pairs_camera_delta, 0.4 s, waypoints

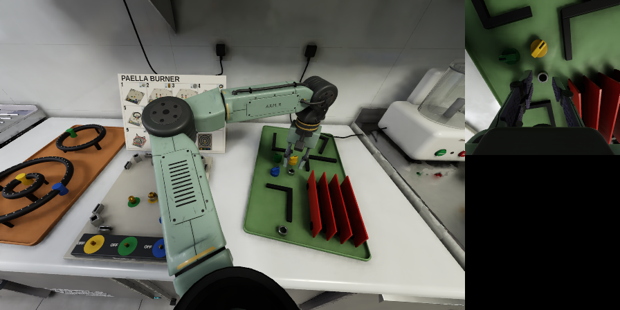R 216 25 601, 1 73 68, 89 30 -34, 36. Base. Head 3 43. Camera 488, 0 -73 -68

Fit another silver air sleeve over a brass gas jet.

position x=-2 y=+29 z=+21 rotation rx=+0.5 ry=-0.7 rz=+0.0 | base forward=+0 left=+0 turn_left=+0.0 | head pan=+0.2 tilt=-0.1
